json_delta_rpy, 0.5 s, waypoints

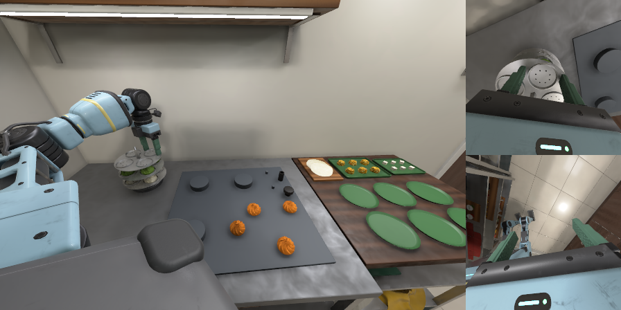R 314 -386 1153, 0 0 -100, 0 -100 0, 110. L 301 727 984, -1 -1 -100, 34 -94 0, 68. Base. Head 49 32. Camera 181 68 1312, 56 64 -52, 75 -66 0

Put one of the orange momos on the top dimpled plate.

{"left": {"position": {"x": 21.5, "y": -37.5, "z": 21.8}, "rotation": {"roll": 0.0, "pitch": 0.0, "yaw": -0.1}}, "base": {"forward": -0.1, "left": 0.1, "turn_left": 0.0}}
